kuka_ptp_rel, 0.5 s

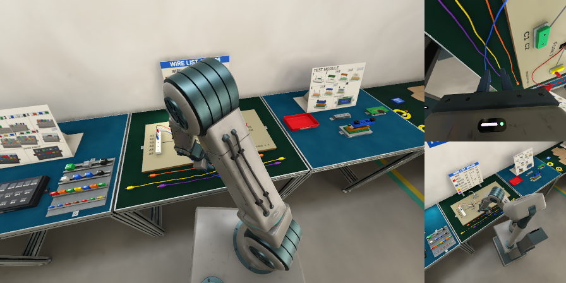R joints -52 31 -11 128 -33 38 -12, 381 167 948, 15 -43 -89, 98 -8 20, 22. Torso joints 600. Base. Camera -1 152 1605, 62 2 -78, 3 -100 0

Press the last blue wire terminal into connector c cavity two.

PTP_REL {A1 -3.97, A2 8.02, A3 -3.67, A4 4.15, A5 -7.36, A6 3.37, A7 -2.64}
